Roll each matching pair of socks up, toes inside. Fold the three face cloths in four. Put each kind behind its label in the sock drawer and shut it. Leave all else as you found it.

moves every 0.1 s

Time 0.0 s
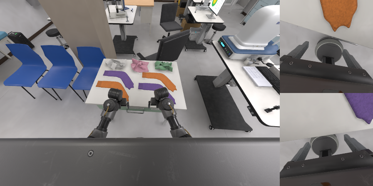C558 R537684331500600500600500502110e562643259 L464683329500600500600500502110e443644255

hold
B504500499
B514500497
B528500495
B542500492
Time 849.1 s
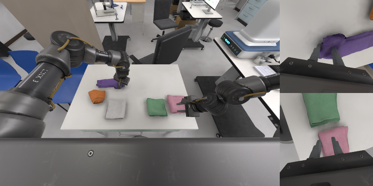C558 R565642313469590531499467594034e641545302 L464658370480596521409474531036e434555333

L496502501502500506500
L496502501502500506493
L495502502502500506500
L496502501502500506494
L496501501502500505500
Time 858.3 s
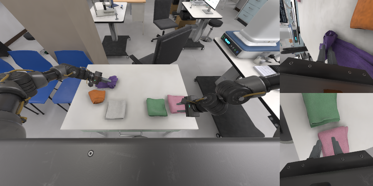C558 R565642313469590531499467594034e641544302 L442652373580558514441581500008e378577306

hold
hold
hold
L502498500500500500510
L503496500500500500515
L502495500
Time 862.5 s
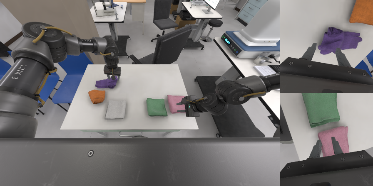C558 R565642313469590531499467594034e641544302 L451644374483598513401483499063e421548331

L500520499501500509500
L496523499
L494521500
L495515500500500500500
L498508500
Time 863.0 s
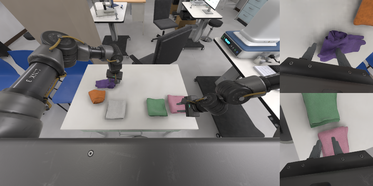C558 R565642313469590531499467594034e641544302 L450654374475596513403475499063e428555332

hold
hold
hold
hold
L500501500
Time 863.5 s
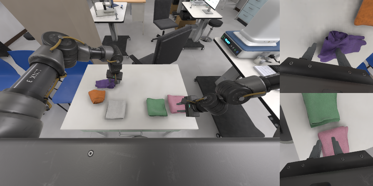C558 R565642313469590531499467594034e641544302 L449655374475596514403475499063e428555332

L500503500
L500504500
L500505500
L500505500
L500505500
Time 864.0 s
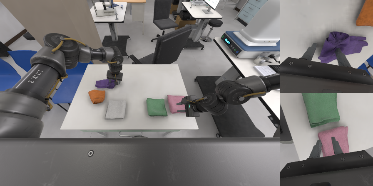C558 R565642313469590531499467594034e641544302 L449657374475596514403475499063e428557332

L500505500
L500506500
L500500500
hold
hold
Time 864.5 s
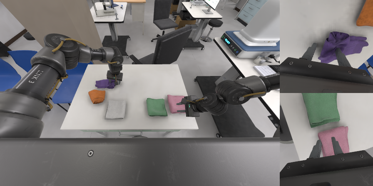C558 R565642313469590531499467594034e641544302 L449657374475596514403475499063e428557332

hold
hold
hold
L500501500
L500502500
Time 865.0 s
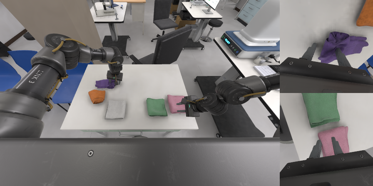C558 R565642313469590531499467594034e641544302 L449657374475596514403475499063e428557332

L499503500500499499493
L498503500500499500500
L496502500500500502487
L496502500500500504500
L495502501500500505493
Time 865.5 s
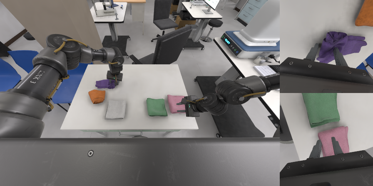C558 R565642313469590531499467594034e641544302 L448657374471595514404471498044e429557332

L495502500500500506500
L495501500500500506494
L495502500499500506500
L495502501499500505493
L495501500500500505500
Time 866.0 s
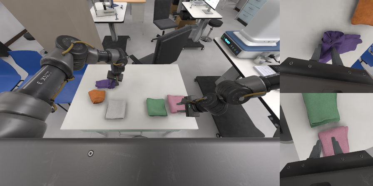C558 R565642313469590531499467594034e641544302 L446657375462592513407462499031e435559333

L495501500500500505494
L495501500500500504500
L496501500500500503494
L495501500
L495501500500500501490
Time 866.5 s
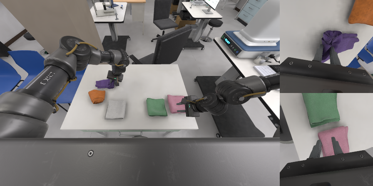C558 R565642313469590531499467594034e640544302 L444657374457589513410457498017e438559333

L494500500500500501490
L493501500500500500492
L494501500500500500492
L497502501499500500494
L499502501499500500494
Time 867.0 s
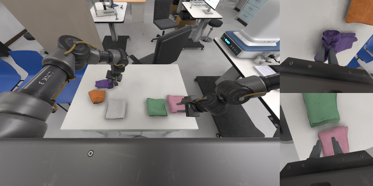C558 R565642313469590531499467594034e641544302 L443656375457589513410456499012e437559333

L499503500500500500494
hold
hold
hold
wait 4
L498500501499500496500
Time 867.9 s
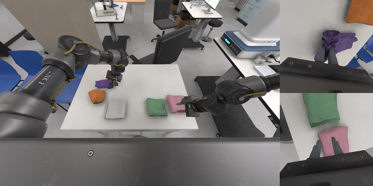C558 R565642313469590531499467594034e641544302 L443656374457589514410456498012e437559333

L498497501499499492500
L497493500500499488500
L497491500500499485500
L496489500500499483500
L497489500500499482500
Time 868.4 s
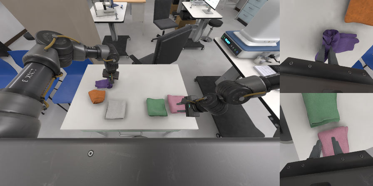C558 R565642313469590531499467594034e641544302 L442652374475596513403475497011e421554331

L497491499500499482500
L497493500500499482500
L497494500500500482500
L496494500500500482500
L496494499501499482500
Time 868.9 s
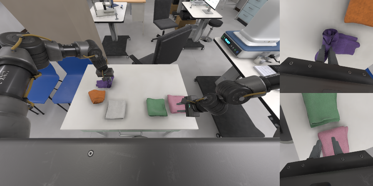C558 R565642313469590531499467594034e641544302 L440649374504599513400504496011e401552325

L495494499501499482500
L495495499501499482500
L494495499500500482500
L494497499500500482500
L494497500501499482500
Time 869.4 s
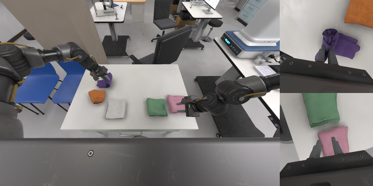C558 R565642313469590531499467594034e641544302 L438646374530594515405530495011e385556316

L494498500501499482500
L494498499501499482500
L493498499501499482500
L492499499501498482500
L491499499501498482500
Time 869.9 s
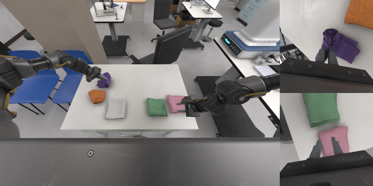C558 R565642313469590531499467594034e641544302 L434645374558580517420560494011e375563307

L491499499501498482500
L490498500501499483500
L489500499501499485500
L487502499501499489500
L486505498501498491500
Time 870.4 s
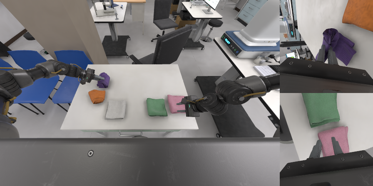C558 R565642313469590531499467594034e641544302 L429645373576562520438578494011e370571300

L486506498501498493500
L487508498500499494500
L487510499500499497500
L488512498500498500500
L491511498500498502500
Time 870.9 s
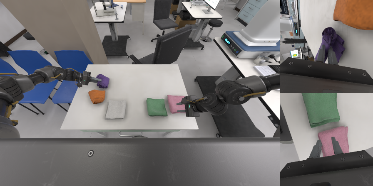C558 R565642313469590531499467594034e641544302 L422650372580556522444582493011e370575298

L493508498500499502500
hold
L499502500
hold
hold
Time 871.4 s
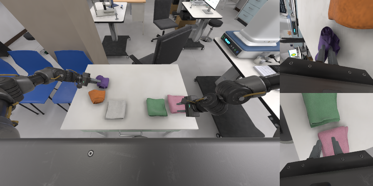C558 R565642313469590531499467594034e641544302 L421652372578558523442581493011e370576298

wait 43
L501500499500500501505
L502500499500500503516
L503497500
L502495500
L497495499
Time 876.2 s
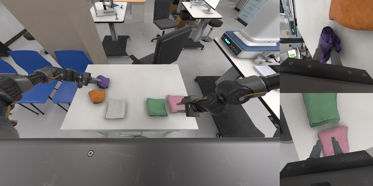C558 R565642313469590531499467594034e641544302 L421651372577560523440580493027e369574298

L492496499
L488496498
L486496498500500500503
L487496499500500501500
L489496499500500503503
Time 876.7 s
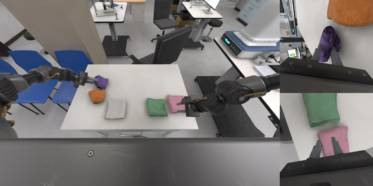C558 R565642313469590531499467594034e641544302 L416649371576560523440579492030e367573296

L490495499500500504500
L490493498500500504500
L491491499500500504500
L492491499499500505503
L494492500499500504500
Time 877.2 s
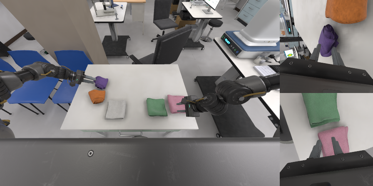C558 R565642313469590531499467594034e641544302 L412646371572566523434575492036e365568295

L495494499500500503500
hold
hold
hold
hold
hold
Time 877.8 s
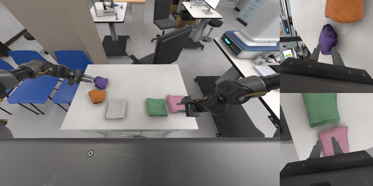C558 R565642313469590531499467594034e641544302 L410644370570568523432573492036e365566295

hold
L501496501499501503506
L502493501499502507518e502484508
L504489502498502512500
L504489502498503515517
L505489502497503517500
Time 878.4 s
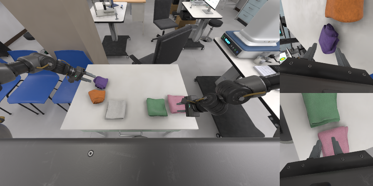C558 R565642313469590531499467594034e641544302 L411641371563575520425565492060e366559298

L506492501497504517511
L507496500498503517500
L508499500498504517510
L509501500499504517500
L511500500499504517511
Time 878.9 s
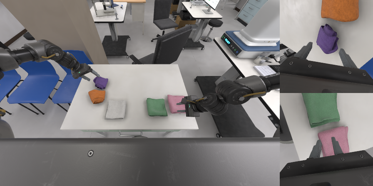C558 R565642313469590531499467594034e641544302 L414639371540591514409541495088e373550306

L511501499499503518500
L511501500499503517508
L510503500499503517500
L509505500499503516503
L506509500499503514500
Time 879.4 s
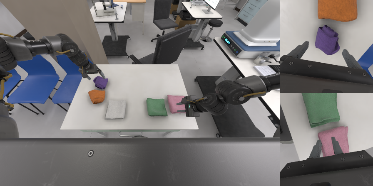C558 R565642313469590531499467594034e641544302 L420640371510599510400510500110e385545316

L503511500500502511500
L501508500
hold
hold
hold
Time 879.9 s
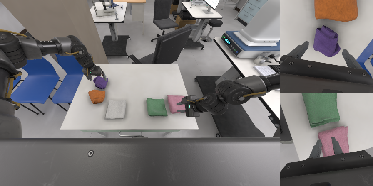C558 R565642313469590531499467594034e641544302 L421643371500599510400500502110e390546319

hold
L500503500500499500500
L498507500499498501500
L497511499499497501500
L497513499499497500500
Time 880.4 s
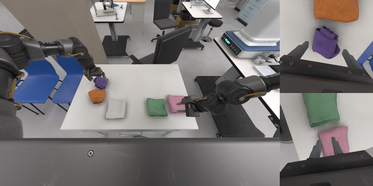C558 R565642313469590531499467594034e641544302 L420646371499600509400499499110e391548320

L498515499499497500500
L499516499
L500515500500499500500
L500515500
L500516500
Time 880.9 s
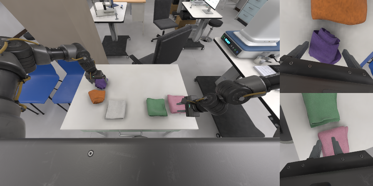C558 R565642313469590531499467594034e641544302 L420654371499600508400500497110e392553320

L500515500
L499513500
L500509500
hold
hold
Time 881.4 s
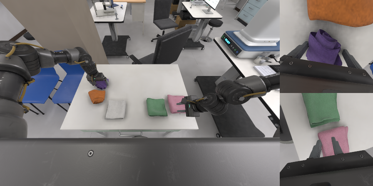C558 R565642313469590531499467594034e641544302 L420659371499600508400500497110e393557321

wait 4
L500500500500500500488
hold
hold
hold
L500500500500500500490
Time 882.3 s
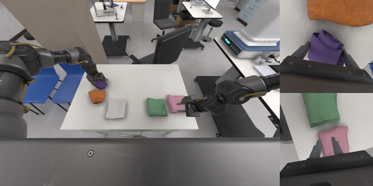C558 R565642313469590531499467594034e641544302 L420659371499600508400500497092e393557321

L500500500500500500490
L500500500500500500497
hold
L500500500500500500490
hold
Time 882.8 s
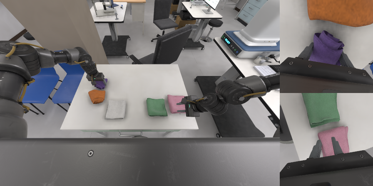C558 R565642313469590531499467594034e641544302 L420659371500600508400500497075e393557321

L500500500500500500497
hold
L500500500500500500490
hold
hold
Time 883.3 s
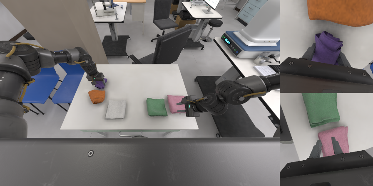C558 R565642313469590531499467594034e641544302 L420659371500600508400500497062e393557321

hold
L500500500500500500490
L500500500500500500490
L500500499500500500497
hold
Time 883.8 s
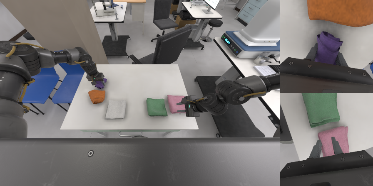C558 R565642313469590531499467594034e641544302 L420659371500600508400500497050e393557321

L499500500
hold
L500500500
L500500500500500500490
hold
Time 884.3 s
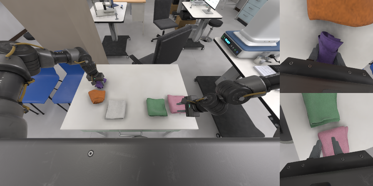C558 R565642313469590531499467594034e641544302 L420659371500600508400500497040e393557321

L500500500
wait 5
L500500500500500500493
hold
L500500500500500500493
hold
L500500500500500500491
hold
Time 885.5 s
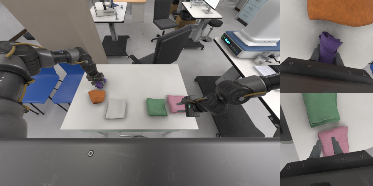C558 R565642313469590531499467594034e641544302 L420659371499600508400500497034e393557321

hold
hold
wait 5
L500500499500500500493
hold
L500500500500500500493
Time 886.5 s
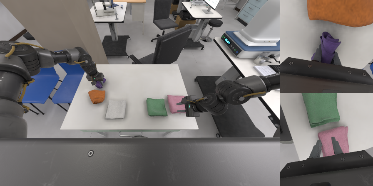C558 R565642313469590531499467594034e641544302 L420659371499600508400500497024e393557321

hold
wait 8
L500498500
L500495500
L500490500
L500487500
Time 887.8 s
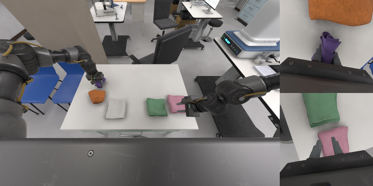C558 R565642313469590531499467594034e641544302 L420657371499600508400500497024e393556321

L500485500
L500485500e499487500
L500486500
L500486500
L499489499
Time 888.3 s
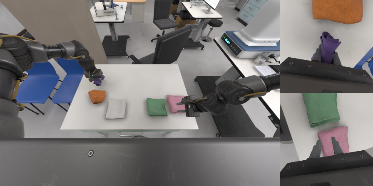C558 R565642313469590531499467594034e641544302 L420650371499600508400500497024e391550320

L500491500
L500495500
hold
hold
hold
L501495499
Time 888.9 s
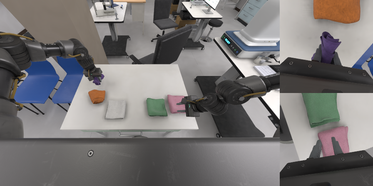C558 R565642313469590531499467594034e641544302 L420648371499600508400500497024e391549320

L503488497
L506480495
L507475494501501499500
L508473494
L508474494
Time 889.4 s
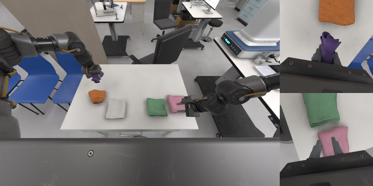C558 R565642313469590531499467594034e641544302 L423637369500600510400501498024e389543318

L507478495
L505483496
L502491498
hold
hold
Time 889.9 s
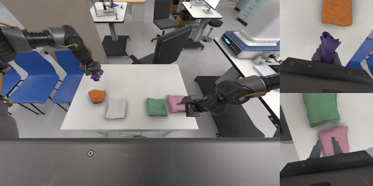C558 R565642313469590531499467594034e641544302 L424631368500600509400500498024e388539318

hold
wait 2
B497500500
B488500500
B476500500
B464500502
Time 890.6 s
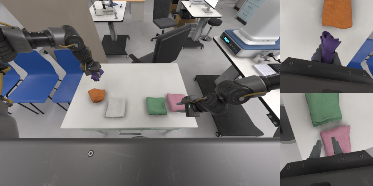C558 R565642312469590531499467595034e641544299 L425632367500600509400501498024e389539315

B453500503
B443500503
B437499502
B434499502
B434500500
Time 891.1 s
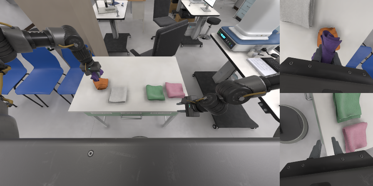C558 R565642313469590531499467594034e641544302 L424631367500600509400501498024e388539317

B436500498
L501500500 B441500500
B449500501
B458500500
B470500500
